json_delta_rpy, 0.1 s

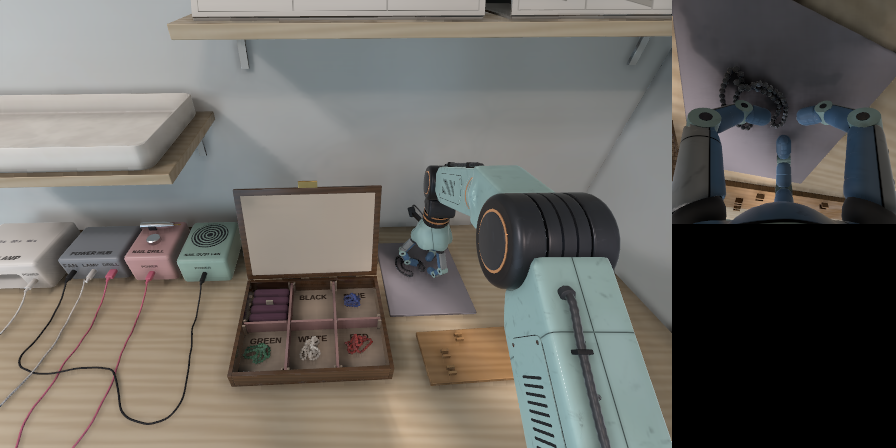R 602 -107 796, -1 -1 -100, -27 -96 1, 33, tips 0 -24 132, 21 12 133, -21 12 132. Base. Head -8 40. Camera 68 198 1407, 76 -11 -64, -14 -99 0

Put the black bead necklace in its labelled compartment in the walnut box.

{"arm": {"position": {"x": -0.7, "y": 0.1, "z": -1.8}}}
